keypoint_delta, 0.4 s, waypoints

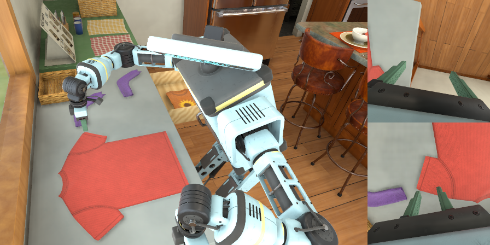R -399 850 937, 1 100 1, 33 1 -94, 40. L 53 736 337, 0 100 0, 33 0 -95, 110. Base. Camera 1741, 4 65 76, 100 -5 0

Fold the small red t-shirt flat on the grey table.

R497521505500499501500499501 L500500500
